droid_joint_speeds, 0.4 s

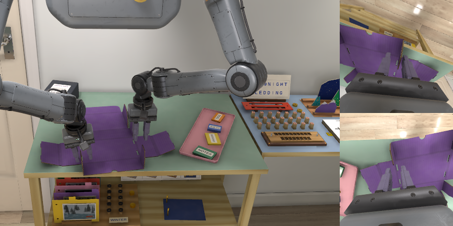R joints -32 24 -39 113 2 -75 40, 120 -114 92, -5 3 -100, -5 100 3, 27. L joints -45 16 -39 106 22 -45 21, 74 87 56, 17 -15 -97, -3 99 -15, 33. Torso joints 728. Base. Camera -1019 105 870, 83 -23 -50, -22 -97 8

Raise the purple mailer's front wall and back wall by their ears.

[0.39, -0.84, 0.70, -0.47, -0.27, -0.78, -0.64, 0.71, -0.07, -0.05, -0.24, -0.29, 0.56, 0.91, -0.20, 0.71, 0.001, 0.000, 0.000, 0.000]
